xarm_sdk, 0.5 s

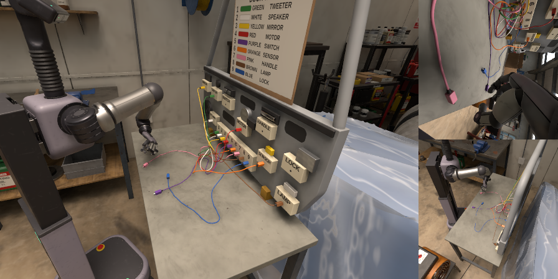R 343 -70 74, -63 -18 -75, 27 -96 0, 15, tips 14 20 90, 14 59 92, 5 37 63, -8 34 56. Base. Camera -179 -885 673, 69 55 -48, 63 -77 3
arm.set_servo_cartesian([343.0, -69.9, 74.0, -179.8, 41.1, 15.8])
arm.set_gripper_position(162)
arm.move_thumb(14.0, 19.7, 90.3)
arm.move_index(14.0, 58.8, 91.6)
arm.move_middle(5.1, 36.5, 62.5)
arm.move_ring(-8.3, 33.7, 55.8)
base.move(0.0, 0.0, 0.0)

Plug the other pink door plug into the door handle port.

arm.set_servo_cartesian([338.5, -55.0, 32.9, -180.1, 43.1, 17.0])
arm.set_gripper_position(161)
arm.move_thumb(14.1, 19.6, 90.4)
arm.move_index(13.8, 59.0, 91.6)
arm.move_middle(4.8, 36.6, 62.8)
arm.move_ring(-8.3, 33.8, 56.2)
base.move(0.2, 0.0, 0.0)
